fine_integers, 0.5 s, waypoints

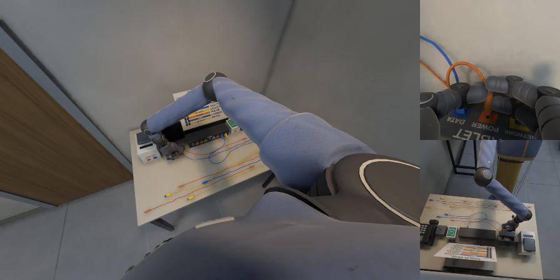R 733 -12 26, 4 -26 -97, 7 96 -26, 0, tips 0 -14 160, 15 3 160, -15 11 161. Base. Camera 128 -32 938, 56 -23 -79, -38 -92 0
73267,-1239,2613,931,30696,-4013,0,0,-1392,16003,1517,266,16002,-1517,1146,16120,0,0,0

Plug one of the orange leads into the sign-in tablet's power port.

74014,-1225,2604,939,30683,-4010,0,0,-367,15375,1517,-358,15661,-1517,144,15619,-4,1,0
